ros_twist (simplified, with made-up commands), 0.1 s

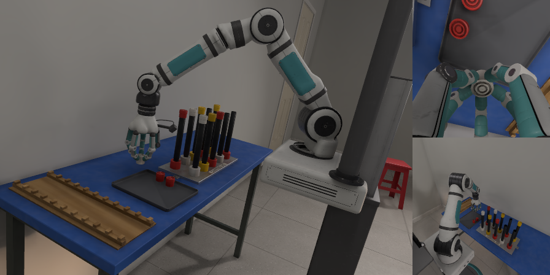R 581 243 100, 0 0 -100, 55 83 0, 25, tips 0 -19 145, 20 -6 145, 12 18 145, -12 17 146, -18 -6 146. Base. Camera -24 1056 475, 40 -88 -26, -88 -45 17

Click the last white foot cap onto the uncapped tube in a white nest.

twist: {linear: {x: -0.016, y: -0.076, z: 0.220}, angular: {x: 0.00, y: 0.00, z: 0.00}}
gripper: {position: 0.010}
thumb: {thumb_x: 0.000, thumb_y: 0.000, thumb_z: 0.000}
index: {index_x: 0.000, index_y: 0.000, index_z: 0.000}
middle: {middle_x: 0.000, middle_y: 0.000, middle_z: 0.000}
ring: {ring_x: 0.000, ring_y: 0.000, ring_z: 0.000}
little: {little_x: 0.000, little_y: 0.000, little_z: 0.000}
cmd_vel: {linear: {x: 0.000, y: 0.000}, angular: {z: 0.00}}
